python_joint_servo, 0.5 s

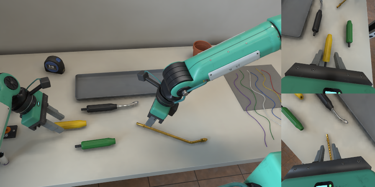R joints 107 -10 -117 91 -81 48 38, 484 214 56, 12 23 -97, 87 -50 -1, 26. L joints 27 71 -26 84 109 -88 -87, 521 507 32, -1 -59 -81, -100 -1 1, 42. Torso joints 617. Camera 17 376 704, 66 -17 -73, -17 -98 7
right.servo_j([1.872, -0.175, -2.046, 1.587, -1.419, 0.840, 0.657])
right.gripper.move(0.026)
left.servo_j([0.463, 1.239, -0.459, 1.473, 1.898, -1.544, -1.519])
left.gripper.move(0.042)
torso.move(0.617)

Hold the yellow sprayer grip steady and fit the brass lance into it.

left.servo_j([0.449, 1.231, -0.462, 1.464, 1.890, -1.528, -1.533])
